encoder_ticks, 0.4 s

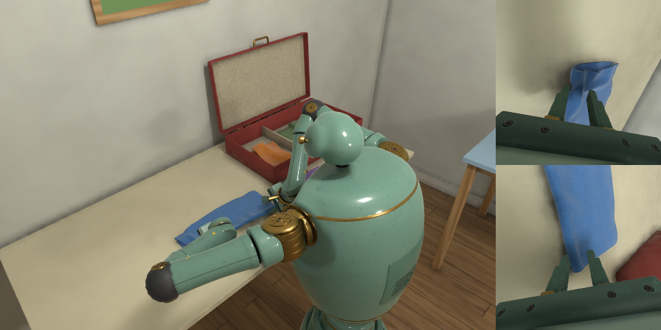R joints 117 3 -131 127 -160 89 28, 434 -48 42, 61 -3 -79, 78 -9 61, 30. L joints 85 70 -105 139 47 -79 16, 448 268 39, 61 -2 -79, 79 -4 61, 31. Torso joints 256. Base. Camera -373 741 1037, 63 -53 -57, -67 -74 -4
3382,2083,555,3493,232,3065,2361,30,3016,2849,859,3627,2581,1151,2226,31,256,0,0,2048

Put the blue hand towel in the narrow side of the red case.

3389,2130,623,3513,315,3063,2366,30,3070,2857,879,3642,2749,1107,2187,31,256,0,0,2048
